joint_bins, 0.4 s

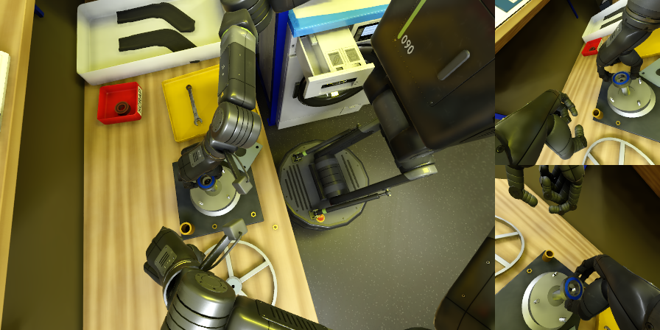R joints 70 11 -82 89 33 -82 75, 514 48 157, 1 0 -100, 100 6 1, 41, tips 17 16 124, 23 74 125, 4 71 125, -10 43 56, -22 42 51. L joints 66 43 -59 84 78 -65 -12, 565 199 213, 0 0 -100, -70 72 0, 9, tips 17 -30 106, 18 -64 108, 6 -43 74, -10 -40 66, -21 -39 60. Torso joints 372. Base. Camera 412 222 710, -2 -31 -95, -97 23 -6

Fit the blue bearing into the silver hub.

125 127 127 125 125 131 128 70 127 128 129 128 128 128 128 128 128 128 128 128 128 128 128 128 128 128 128 128 128 128 24 128 128 128 128 128 128 128 128 128 128 128 128 128 128 128 128 128 128 128
